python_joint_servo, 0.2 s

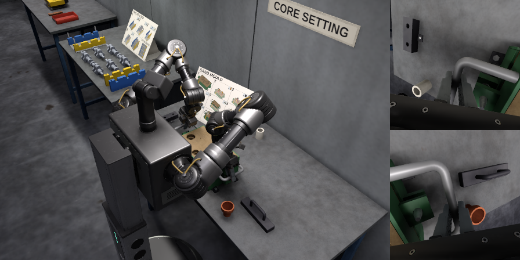R joints 117 -2 -121 130 -70 16 32, 361 -160 114, -1 -41 -91, 0 -91 41, 14. L joints 118 18 -131 133 -73 7 13, 399 290 114, 0 40 -91, -1 -91 -40, 14. Torso joints 735. Base. Camera -363 -925 1269, 43 64 -64, 82 -57 -1
right.servo_j([2.042, -0.038, -2.106, 2.272, -1.215, 0.287, 0.566])
right.gripper.move(0.014)
left.servo_j([2.066, 0.317, -2.283, 2.324, -1.272, 0.118, 0.235])
left.gripper.move(0.014)
torso.move(0.735)
base.move(0.000, 0.000, 0.000)

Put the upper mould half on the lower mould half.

right.servo_j([2.037, -0.042, -2.104, 2.279, -1.216, 0.280, 0.578])
right.gripper.move(0.000)
left.servo_j([2.061, 0.308, -2.279, 2.330, -1.274, 0.116, 0.252])
left.gripper.move(0.000)
torso.move(0.736)
